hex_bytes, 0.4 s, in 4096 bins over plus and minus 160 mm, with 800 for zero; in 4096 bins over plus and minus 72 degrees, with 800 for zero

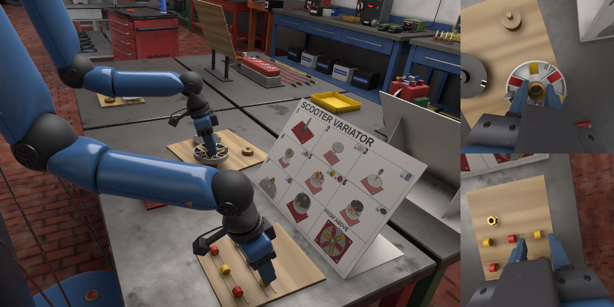R 84 532 482, 32 94 16, 43 0 -90, 43. L -41 521 969, 29 96 3, 11 0 -99, 33. Base. Camera 599, 2 49 87, 100 -4 0

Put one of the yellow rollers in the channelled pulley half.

8008008008008008008A88238DF3F97BD7FF8DDBD2800800800
